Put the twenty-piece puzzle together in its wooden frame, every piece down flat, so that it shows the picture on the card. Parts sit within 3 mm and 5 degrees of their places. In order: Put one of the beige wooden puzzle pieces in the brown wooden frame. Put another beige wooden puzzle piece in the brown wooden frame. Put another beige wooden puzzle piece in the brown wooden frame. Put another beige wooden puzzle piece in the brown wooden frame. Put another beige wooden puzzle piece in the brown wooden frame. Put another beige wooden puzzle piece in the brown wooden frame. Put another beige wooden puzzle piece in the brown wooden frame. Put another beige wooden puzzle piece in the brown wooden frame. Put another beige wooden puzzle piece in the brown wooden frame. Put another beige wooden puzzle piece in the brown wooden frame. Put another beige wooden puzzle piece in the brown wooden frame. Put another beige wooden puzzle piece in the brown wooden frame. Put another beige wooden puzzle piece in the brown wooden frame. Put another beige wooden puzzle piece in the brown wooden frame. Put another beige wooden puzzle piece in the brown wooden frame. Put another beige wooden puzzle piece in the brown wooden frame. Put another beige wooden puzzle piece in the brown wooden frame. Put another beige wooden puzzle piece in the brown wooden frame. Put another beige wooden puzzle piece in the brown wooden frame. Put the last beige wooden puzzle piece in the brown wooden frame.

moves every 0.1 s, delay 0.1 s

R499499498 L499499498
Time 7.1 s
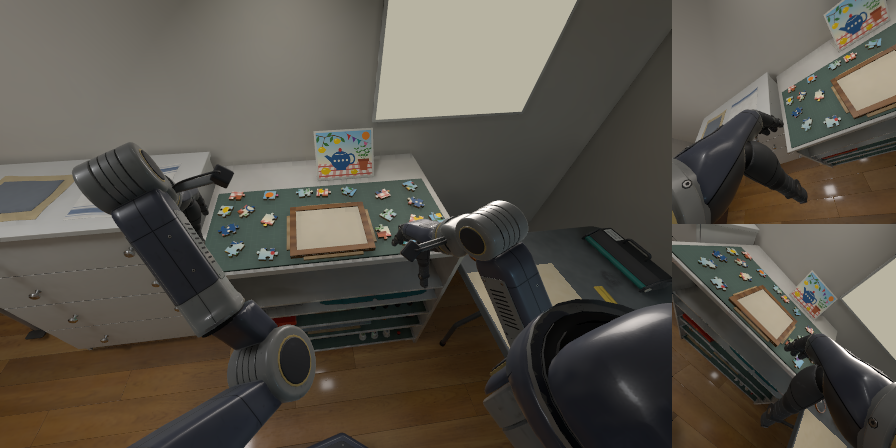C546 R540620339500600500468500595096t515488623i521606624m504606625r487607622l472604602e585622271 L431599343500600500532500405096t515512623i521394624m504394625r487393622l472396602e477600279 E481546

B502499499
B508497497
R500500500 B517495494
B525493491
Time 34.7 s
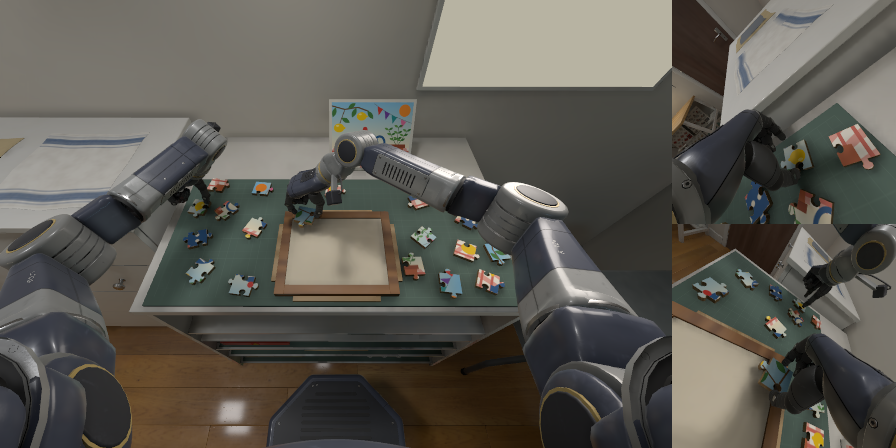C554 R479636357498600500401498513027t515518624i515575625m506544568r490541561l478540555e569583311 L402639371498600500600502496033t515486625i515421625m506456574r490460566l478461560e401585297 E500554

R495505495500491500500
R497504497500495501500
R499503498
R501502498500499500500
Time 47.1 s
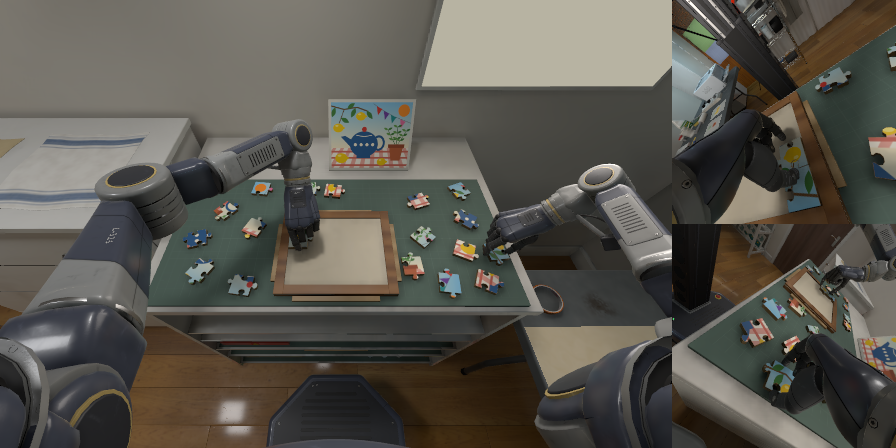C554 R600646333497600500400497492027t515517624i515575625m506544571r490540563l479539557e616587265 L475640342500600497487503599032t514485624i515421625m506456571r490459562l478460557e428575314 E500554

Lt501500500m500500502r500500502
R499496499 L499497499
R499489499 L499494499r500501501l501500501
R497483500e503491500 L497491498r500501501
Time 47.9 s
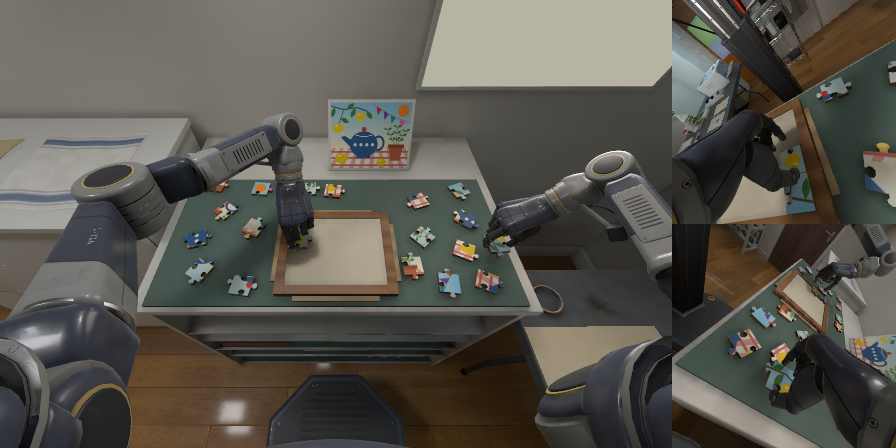C554 R597638334498600500400498497027t515518624i515575625m506544569r490541561l478540555e618584263 L472636341500600498482502598032t515485624i515421625m506456574r490460565l479461560e422574313 E500554

R449494508500521500500 L450497483500476500500e444503469
R442496509500524500500e497511492 L443498480500473500500e441506458
R439498509501526500500e496510497 L440499479500472499500e446507450
R439499509501527500500e495508503 L442500480500472499500e454506448
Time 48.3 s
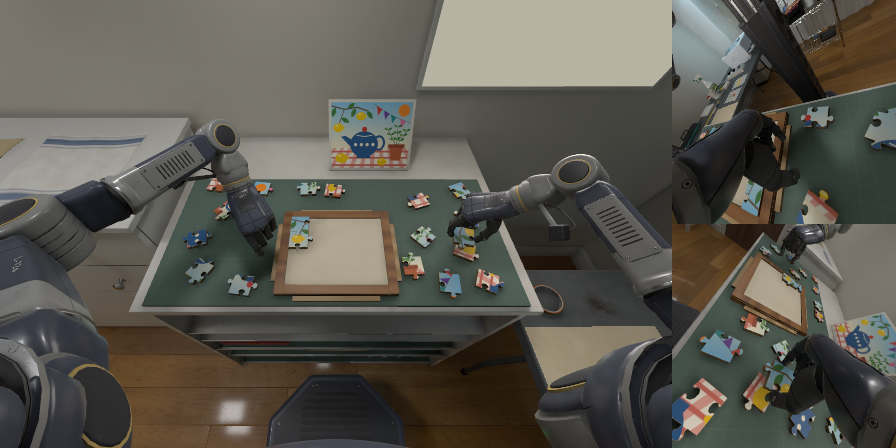C554 R573634338498600500405498532027t515518624i515575625m506544569r490541561l478540555e618588259 L448634333501600498445502584032t515485624i515421625m506456574r490460566l479461560e399576299 E500554

R439499510501526501500e494505512 L446502481499473500500e464505449
R439500510501526501500 L453504484499477500500e475505457
R438501510500527500500 L462505487500482500500e483504465
R438500511500526500500e477510540 L472506490500486500500
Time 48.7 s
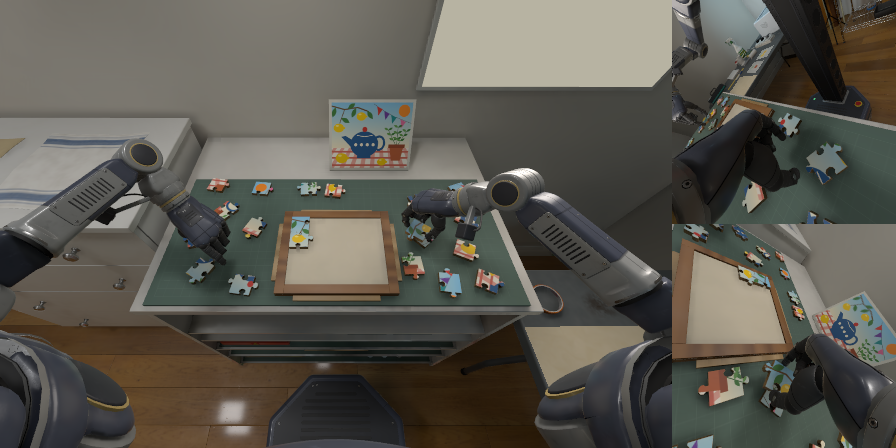C554 R546634343498600501426498567027t515518624i515575625m506544569r490541561l478540555e616590264 L426636326503600499418503557032t515485624i515421625m506456574r490460566l479461560e382578276 E500554

R438499511501526500500e466517544 L481506493500490500500
R439500511501527500500e456517548 L487506495500494501500
R439500511501527500500t501504500r500500499e447514550 L492505496500497501500
R442501510501526499500e440510547 L497503498
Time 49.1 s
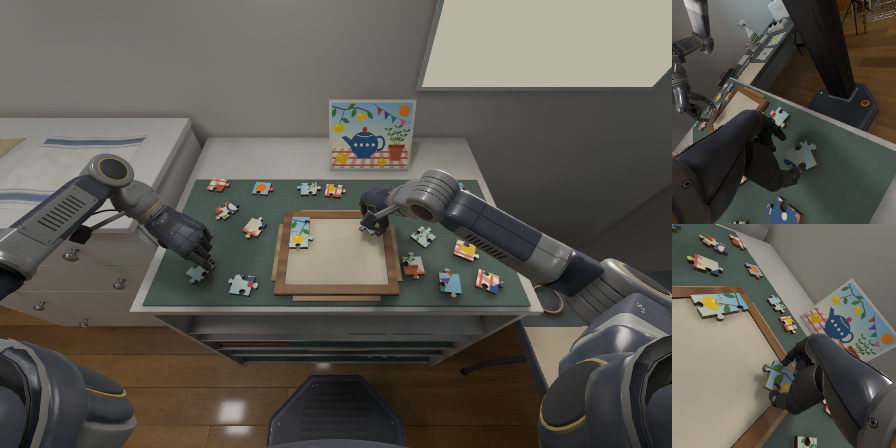C554 R518634349498600501458498591027t515518624i515575625m506544569r490541561l478540555e602596284 L418639323502600499411503545032t515485624i515421625m506456574r490460566l479461560e378580267 E500554

R446502509501524499500e437505540 L499501499500499500500
R453503508501521500500e441501531 L500500499
R462505506501517500500e450498522
R472506504501513500500
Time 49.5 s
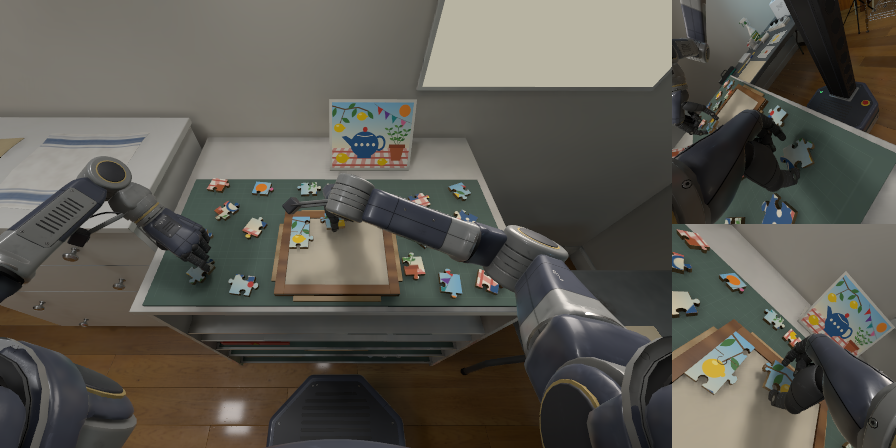C554 R495636353499600502490498600027t516518624i515575625m506544569r490541561l478540555e576598301 L417639323503600499410503544032t515485624i515421625m506456574r490460566l479461560e378580265 E500554

R481506503501509500500
R488505501500506500500
R494504500500504500500
R497503500
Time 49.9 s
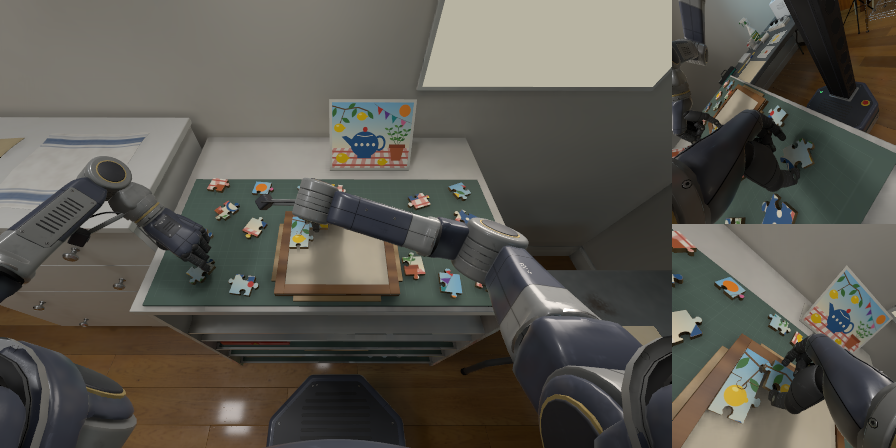C554 R487638354500600502504498600027t516518624i515575625m506544569r490541561l478540555e563598305 L417639323503600499410503544032t515485624i515421625m506456574r490460566l479461560e378580265 E500554

hold
R500500499
R501500499
hold
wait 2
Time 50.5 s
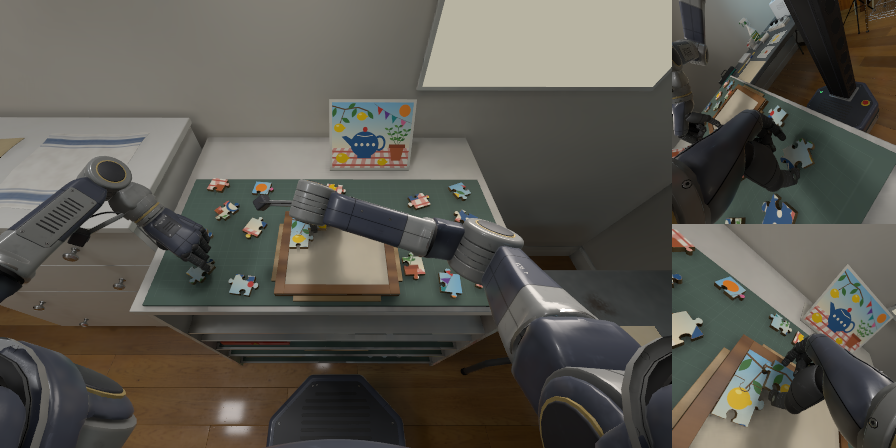C554 R486639354500600502504498600027t516518624i515575625m506544569r490541561l478540555e561598305 L417639323503600499410503544032t515485624i515421625m506456574r490460566l479461560e378580265 E500554

hold
hold
hold
R502499499 L502499499
R503499499 L503499499
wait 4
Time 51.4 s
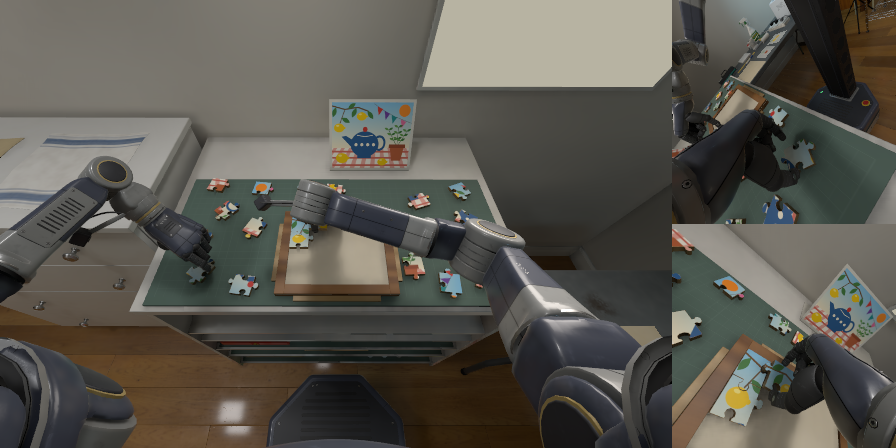C554 R487639354500600502504498600027t516518624i515575625m506544569r490541561l478540555e562598305 L418639323503600499410503544032t515485624i515421625m506456574r490460566l479461560e378580266 E500554

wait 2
R501500499500499500500 L501504499
R501500499500498500500 L501509499
L501511499
R501500499 L500510499
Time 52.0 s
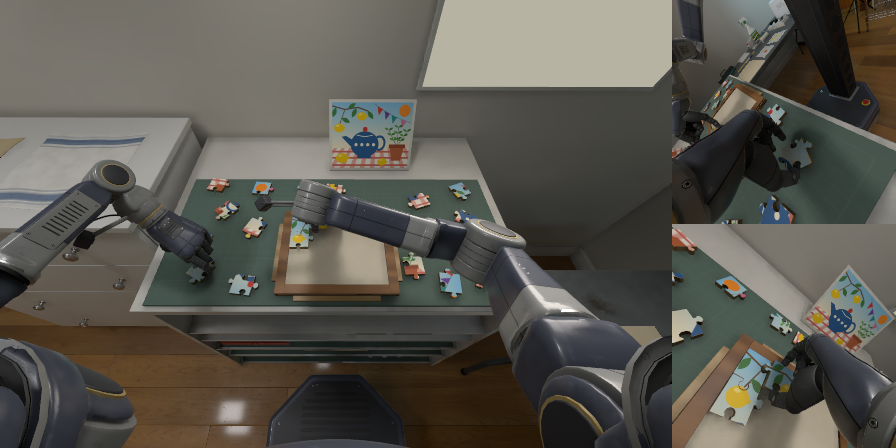C554 R487639354500600502502498600027t516518624i515575625m506544569r490541561l478540555e562598305 L418642323503600499410503544032t515485624i515421625m506456574r490460566l479461560e379581266 E500554

R501502499 L500507498
R501503499 L501504498
R501503499 L501502499
R501503499
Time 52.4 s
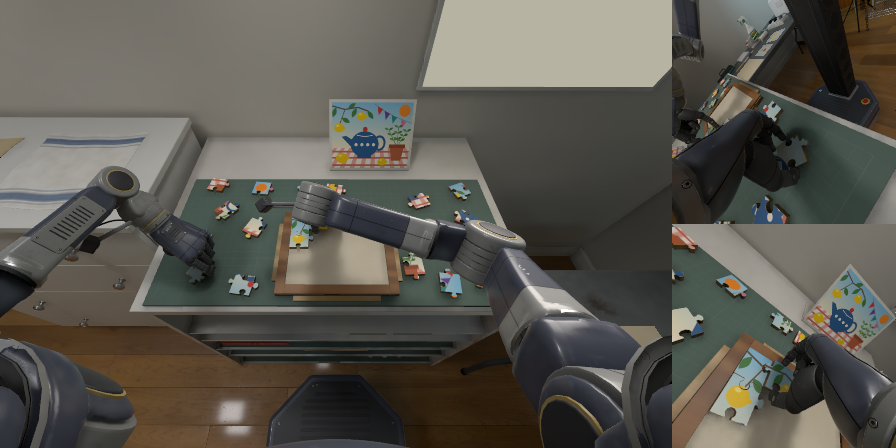C554 R487641354500600502502498600027t516518624i515575625m506544569r490541561l478540555e562599305 L418645323503600499410503544032t515485624i515421625m506456574r490460566l479461560e379583266 E500554

R501503499 L501500499
R501502499
hold
hold
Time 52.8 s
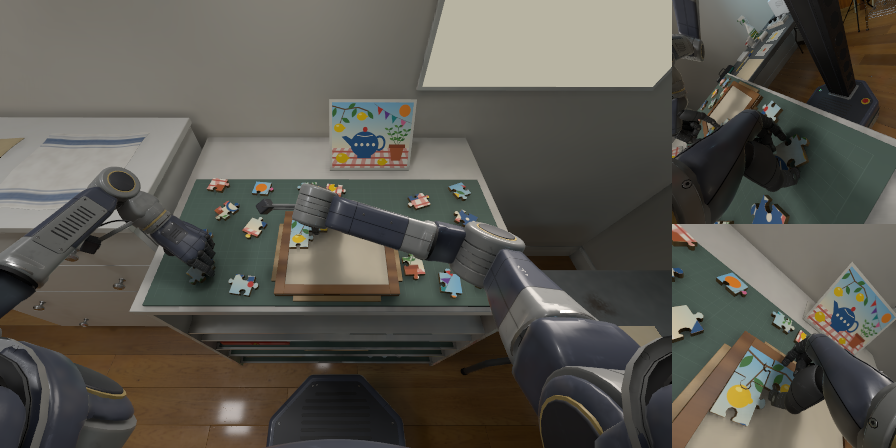C554 R487642354500600502503498600027t516517624i515575625m506544569r490541561l478540555e562599305 L418646323503600499410503544032t515485624i515421625m506456574r490460566l479461560e379583266 E500554

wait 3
Rt500502500i500498500 Lt500495500i500505500
Rt500499500i500499500
Rt500499500i500502500 Lt500495500i500505500
Rt500497500i500503500 Lt500499500i500501500
Rt500498500 Lt500497500i500504500m500500498r500499498l500500498
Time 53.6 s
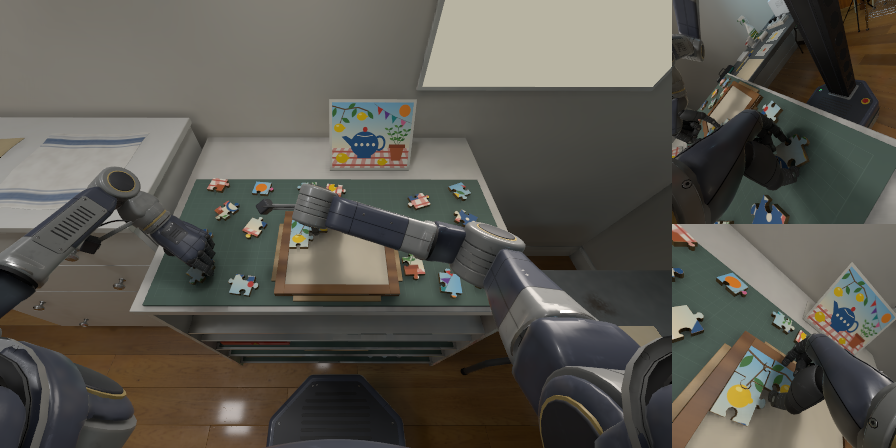C554 R487642354500600502502498600029t516516624i515575625m506544569r490541561l478540555e562599305 L418646323503600499410503544027t515483624i515424625m506456574r490460566l479461560e379583266 E500554

Lm500500497r500500497
Lt500496499i500505499m500500497r500500497l500500497
Ri500501500 Lt500495499i500506499m500500497r500500497
Lm500500497l500499498
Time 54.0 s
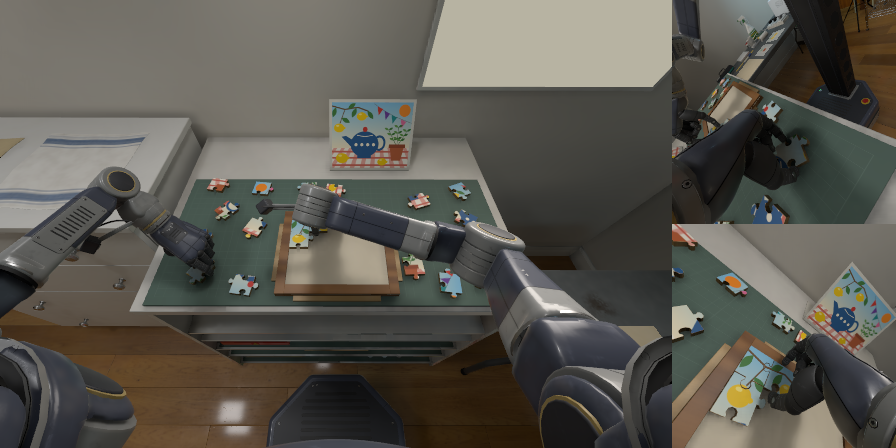C554 R487642354500600502502498600031t515514624i515577625m506544569r490541561l478540555e562599305 L418646323503600499410503544027t515482624i515425626m506456572r490460563l479461557e379583266 E500554

Ri500501500 Lr500499498
Ri500501500 Lt500495500l500499499
Ri500501500
hold
R501497499 L501495499
R501493499i500499500 L501489499
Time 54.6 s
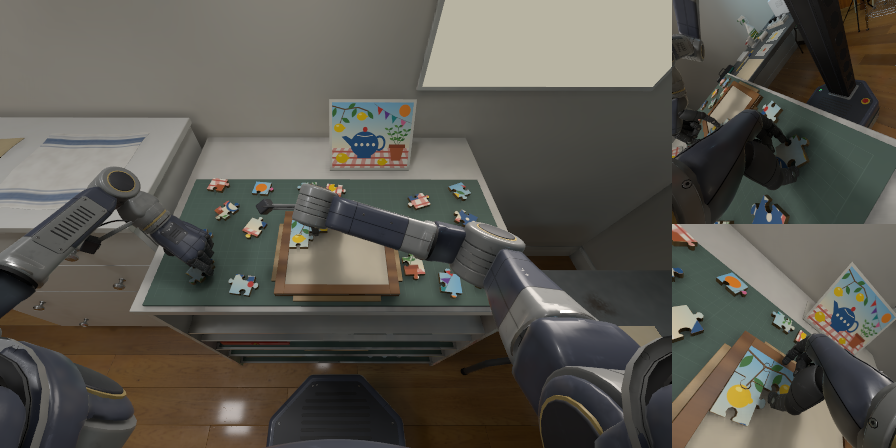C554 R487642354500600502502498600032t515514624i515579625m506544569r490541561l478540555e562599304 L418645323503600499410503544027t515483624i515426625m506456569r490459561l478460555e379583266 E500554

R503489499i500500501m500500502r500500502l500500502 L502482499500499500500
R507487500500501500500m500500504 L504477499500496500500e496489499
R514487503500504500500i500501500m500500504r500500503 L507475501500491500500
R524489507500507500500m500500503l500500502e512495501 L513475502500483500500
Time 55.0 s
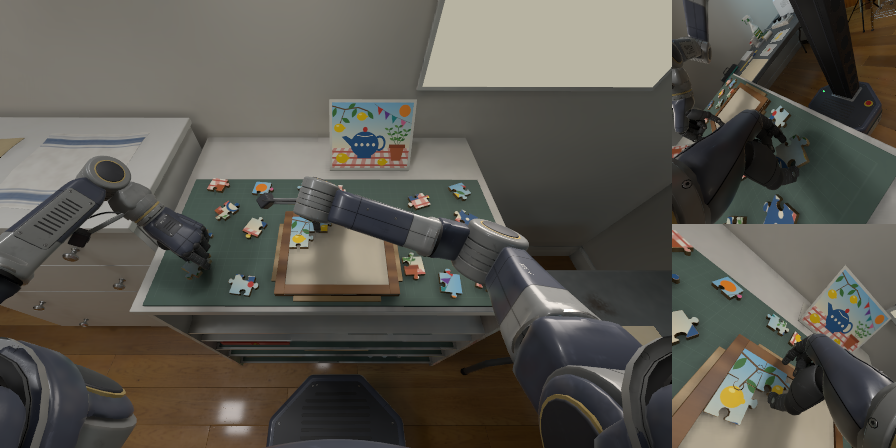C554 R489637355500600502504498600032t515514624i515579626m506543571r490541562l478540557e563598305 L419637323503600499408503540027t515483624i515426625m506456569r490459561l478460555e378580265 E500554

R536493511500511500500m500500502r500500502e518497498 L518475503500475500500
R546496514500514500500r500500502e522501494 L523475504500467500500
R553498516500516500500l500499501e523502491 L526477505500461500500
R556499517500518500500l501499501e523501491 L528480506500459500500
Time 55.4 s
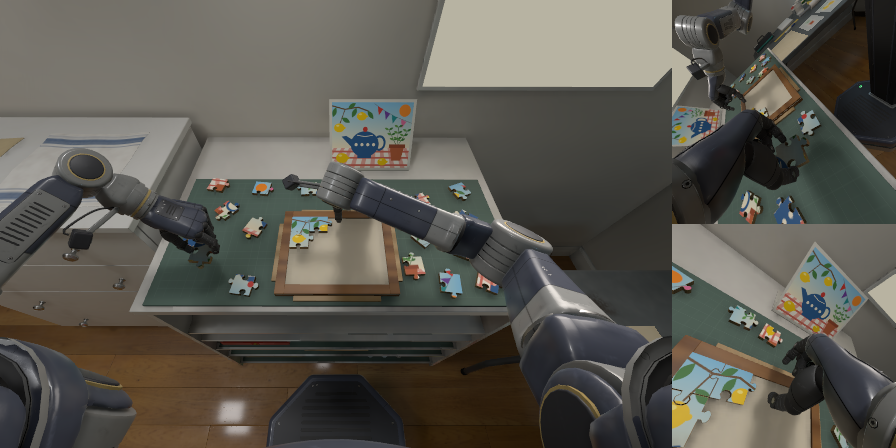C554 R506634361501600502522498598033t516514624i515579625m506543574r490541565l478540558e571597304 L427626325502600500400502498027t515483624i515426625m506456569r490459561l478460555e376578257 E500554

R555499516501518500500r500500501l501499501e520501491 L527484506500460500500
R552499516501516500500e517501492 L525487505500462500500
R548500515500515500500e514499494 L524489505501464500500
R545500514500514499500e512498495 L523492505501466500500e498487506
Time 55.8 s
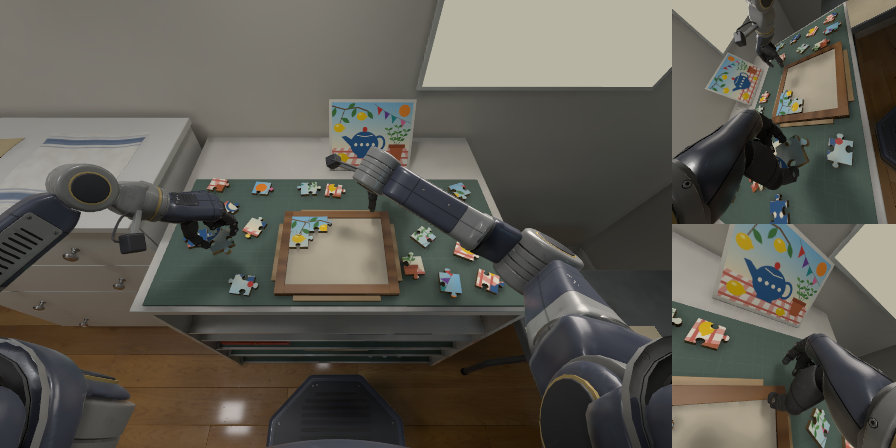C554 R530634368501600503547497588033t515514624i515579625m506543574r490541566l479539559e580598299 L438620328501600501419502442027t515483624i515426625m506456569r490459561l478460555e373574250 E500554

R543499513500513499500e510497496 L522494504500469499500e501496515
R542499513500513500500e509497497 L522495504500469499500e503501523
R542499513500514500500e508496498 L522496505500468500500
R544499513501514500500e507495499 L522497505500467500500
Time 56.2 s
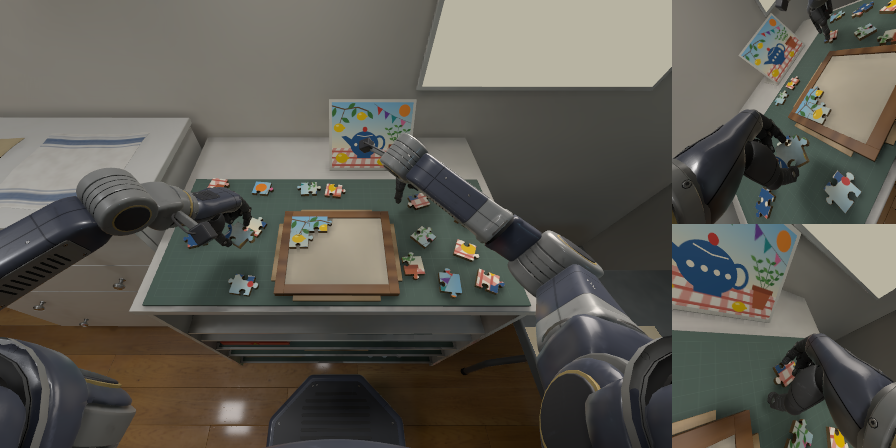C554 R549634374501600502564498577033t515514624i515579625m506543574r490541566l479539559e585597297 L448617331501600502456502410027t515483624i515426625m506456569r490459561l478460555e373571256 E500554

R549499515501515500500e507494500 L524499506501464500500
R553500517500516500500e505492502 L526501507501460500500
R552501516500516500500e502491504 L528503507500458500500
R549502515501516499500e500490506 L528506507500457501500
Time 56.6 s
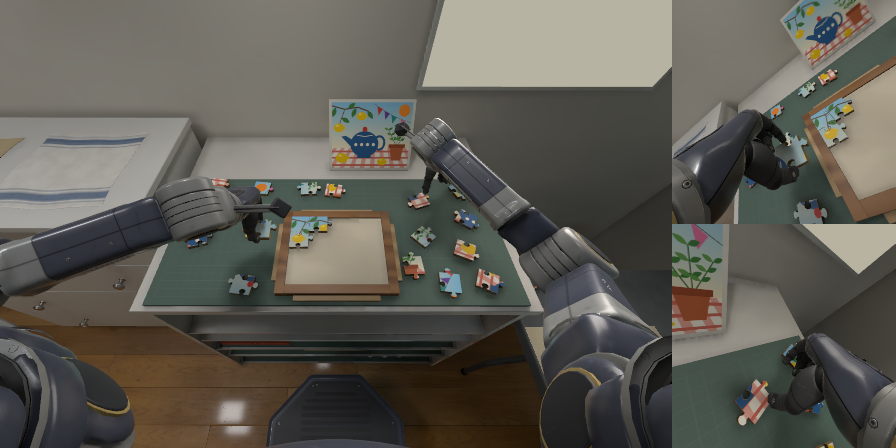C554 R571635382502600501581498559033t515514624i515579625m506543574r490541566l479539559e589594297 L459617334501600503511503401027t515483624i515426625m506456569r490459561l478460555e383574280 E500554

R541504512500513499500 L528510506499458501500e565502561
R531504509500510500500 L528512505499458501500e563488551
R522504505501507500500 L527513505500458501500e564480541
R515505504501505499500 L527515506500459501500e560477531
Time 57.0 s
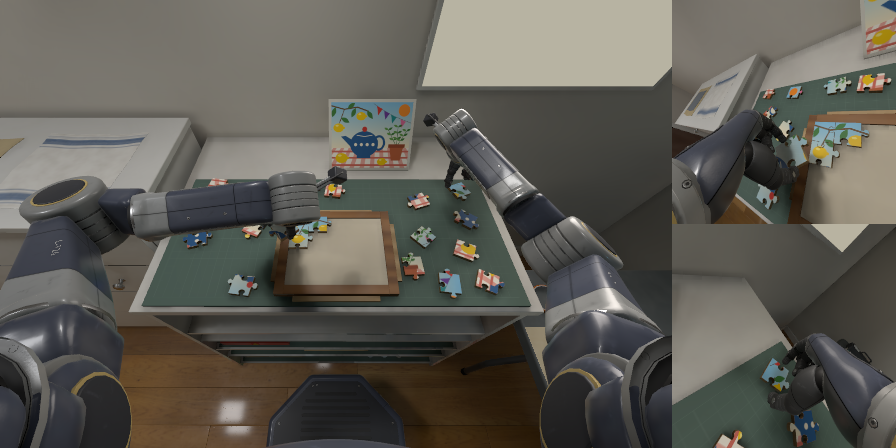C554 R587637386502600501590498543033t515514624i515579625m506543574r490541566l479539559e588591299 L471622337499600502569502427027t515483624i515426625m506456569r490459561l478460555e410575306 E500554

R509505502 L525517506500461500500e557479522
R504503501501502500500 L523519505500464500500e549490513
R502501499 L519520504500470500500e541497507
R500501499 L514519503500476500500e533496504
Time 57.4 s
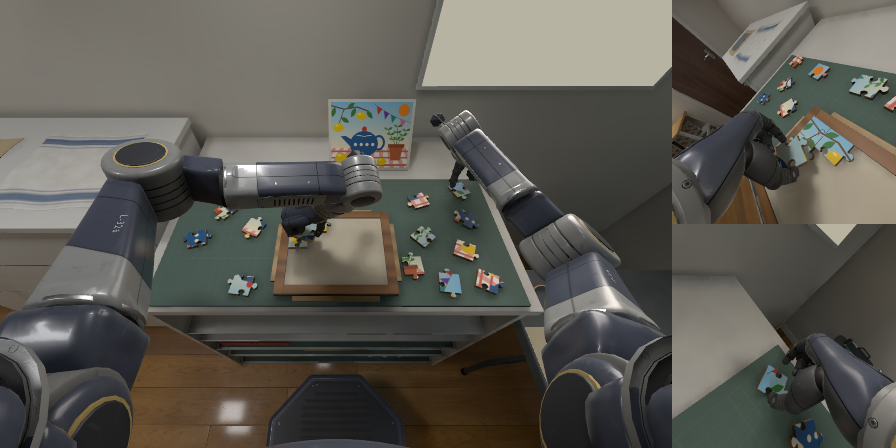C554 R591639388502600501592497539033t515514624i515579625m506543574r490541566l479539559e587590300 L481629339497600501596503471027t515483624i515426625m506456569r490459561l478460555e434567317 E500554

L509515502500482499500e523496502
L506512501500488499500e517497501
L504510500500493499500e511499500
L502507500500497499500t499495499e507499500
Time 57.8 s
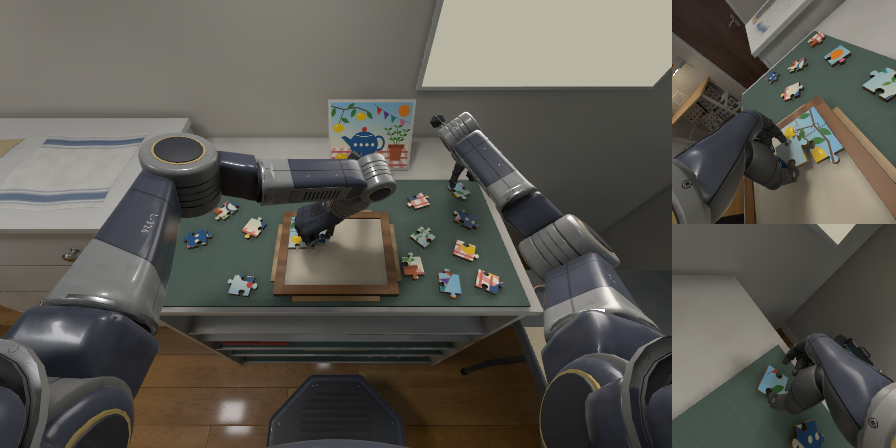C554 R591640388502600502592497539033t515514624i515579625m506543574r490541566l479539559e587590300 L486637341497600500600503502027t515483624i515426625m506456569r490459561l478460555e446566318 E500554

L500504499500498500500e504497500
R499499498 Le505495501
hold
L499499499
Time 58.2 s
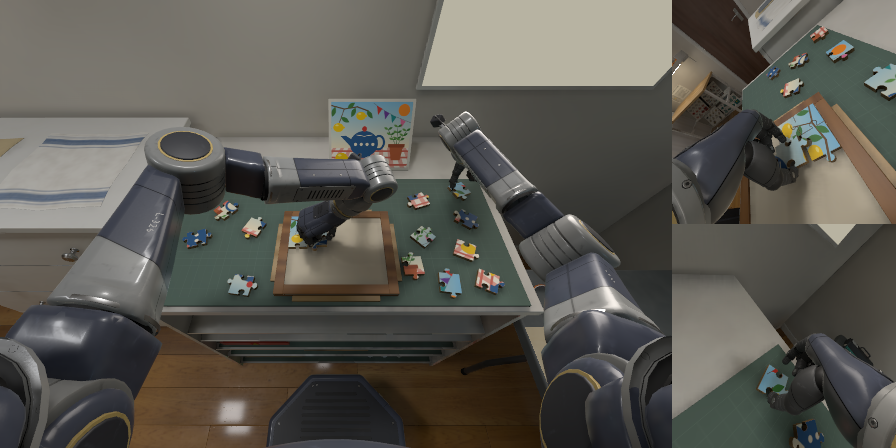C554 R591639388502600502592497539033t515514624i515579625m506543574r490541566l479539559e587590300 L487638341497600500600503504027t514482624i515426625m506456569r490459561l478460555e448564318 E500554

hold
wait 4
R498499498 L498500499
hold
R498498499 L498499499
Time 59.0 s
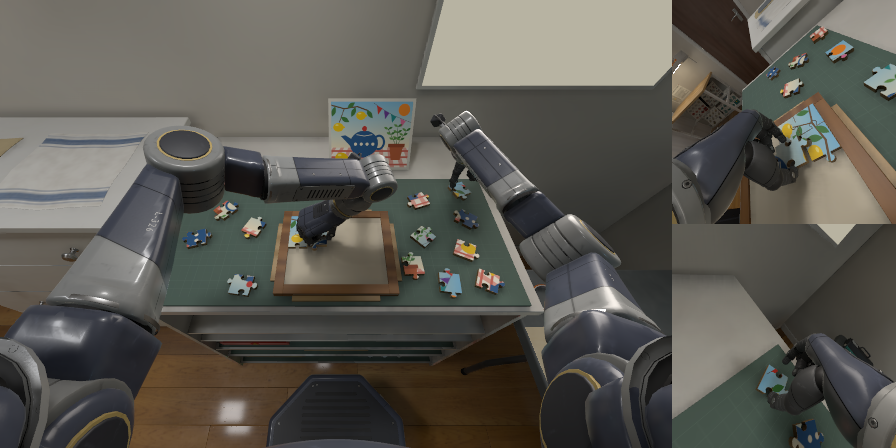C554 R591639388502600502592497539033t515514624i515579625m506543574r490541566l479539559e587590300 L487638341497600500600503504027t514482624i515426625m506456569r490459561l478460555e448564318 E500554

hold
hold
hold
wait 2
R499504499499499500500 L499500500
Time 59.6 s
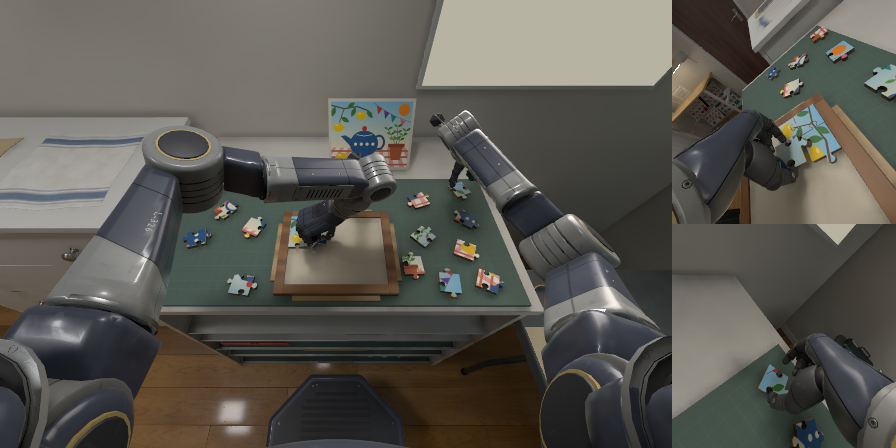C554 R591639388502600502592497539033t515514624i515579625m506543574r490541566l479539559e587590300 L487638341497600500600503504027t514482624i515426625m506456569r490459561l478460555e448564318 E500554

R500509499499498500500 Lt501495500i501504500
R499511499 L499500500
R500510498 L499501500
R499507498 L499502499
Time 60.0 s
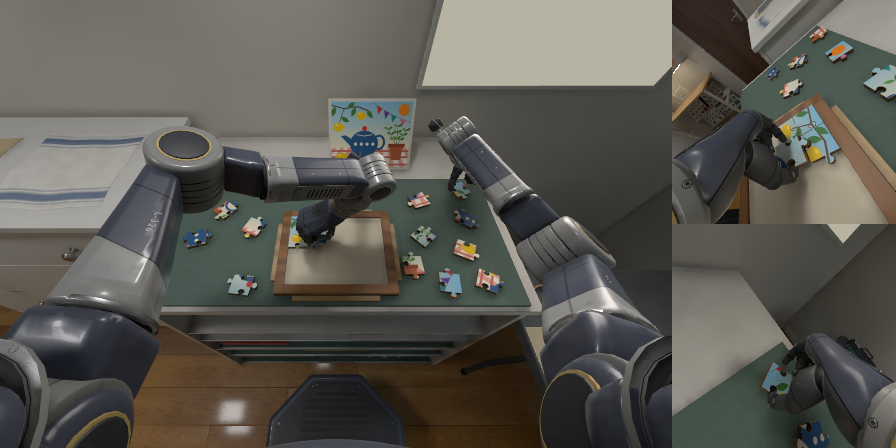C554 R591642388502600501591498541033t515514624i515579625m506543574r490541566l479539559e586591300 L487639341497600500600503504027t514482624i515425626m506456569r490459561l478460555e448564318 E500554

R499504499 L499502499
L499502499
R499500499
L499501499
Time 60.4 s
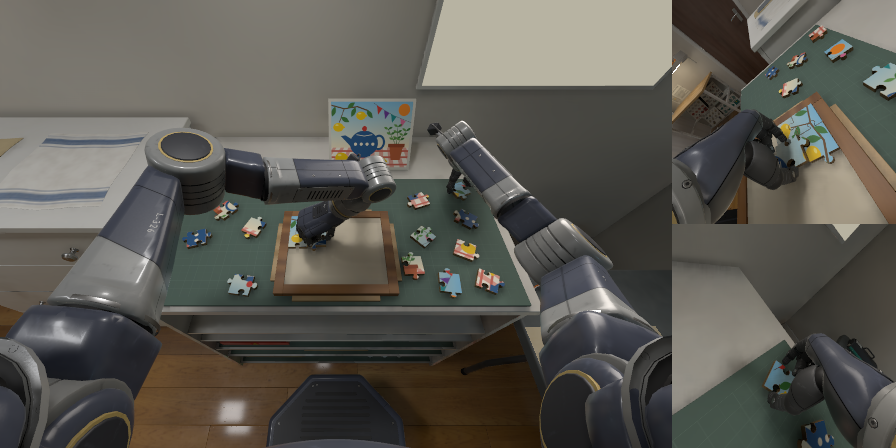C554 R591645388502600501591498541033t515514624i515579625m506543574r490541566l479539559e586592299 L487640341497600500600503504026t514482625i515425626m506456569r490459561l478460555e448564318 E500554

hold
hold
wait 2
L499499499500501500500
hold
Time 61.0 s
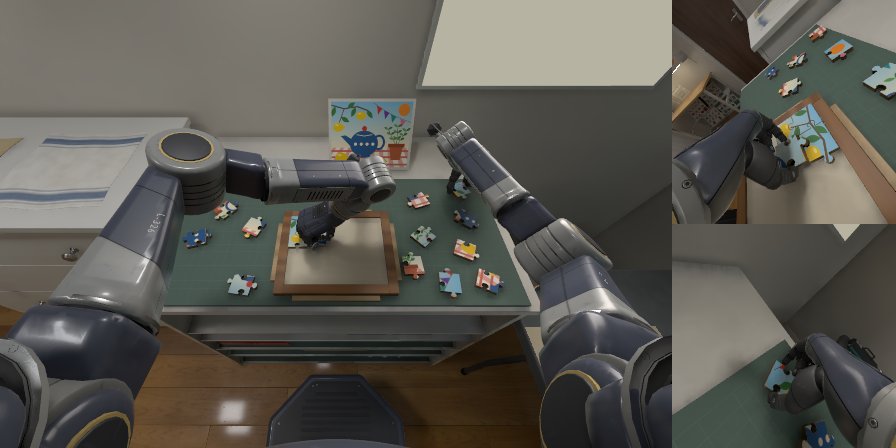C554 R591645388502600501591498541033t515514624i515579625m506543574r490541566l479539559e586592299 L487640341497600500600503504026t514482625i515425626m506456569r490459561l478460555e448565318 E500554

hold
L499500498
hold
L499500499t502495499i500505499
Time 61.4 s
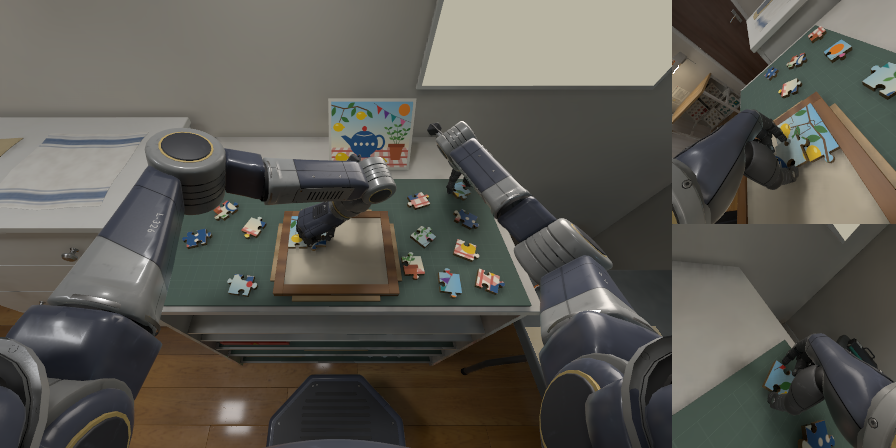C554 R591645388502600501591498541033t515514624i515579625m506543574r490541566l479539559e586592299 L487640341497600500600503503026t514482625i515425626m506456569r490459561l478460555e448565318 E500554

hold
hold
hold
L500499499500501500500
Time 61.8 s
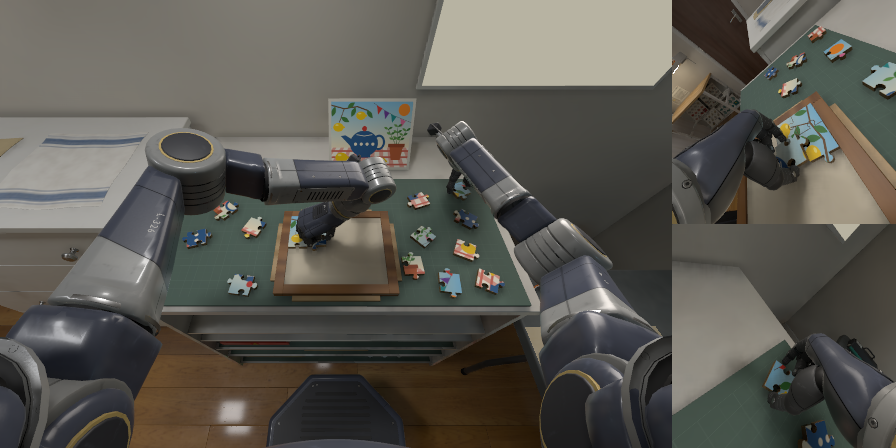C554 R591645388502600501591498541033t515514624i515579625m506543574r490541566l479539559e586592299 L487640341497600500600503503026t516482624i515425625m506456569r490459561l478460555e448565318 E500554

hold
hold
L499500499t499495500
hold
